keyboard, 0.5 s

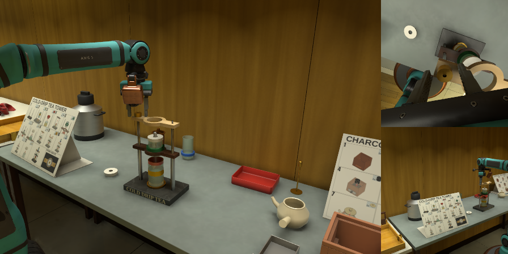R -194 305 1071, 0 100 1, 100 0 2, 50. Base. Camera 610, 0 32 95, 100 -1 0

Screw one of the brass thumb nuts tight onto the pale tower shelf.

> r45 w12 k1 q3
